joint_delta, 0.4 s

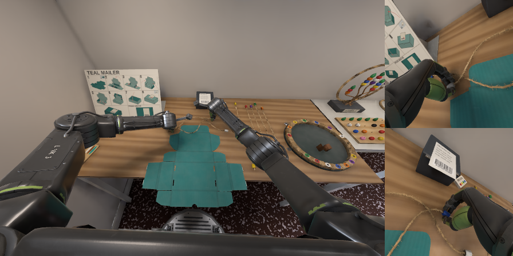R joints 56 4 -50 45 11 -63 55, 682 -108 824, 2 -1 -100, 95 -30 2, 10, tips 15 33 124, 24 58 125, 6 58 125, -10 42 56, -22 42 51. L joints 74 26 -103 82 36 -67 98, 585 145 816, 3 0 -100, -93 -37 -3, 10, tips 15 -34 125, 24 -58 126, 6 -59 125, -10 -43 56, -22 -42 51. Torso joints 452. Base. Head 2 50. Camera 102 4 1417, 64 2 -77, 4 -100 0

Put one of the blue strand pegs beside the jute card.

R488562513555562546385490t501511497i499495499m499494498r500501500l500500500 L500500500499500500500490t501488496i498506498m500505498r500500500l500500500
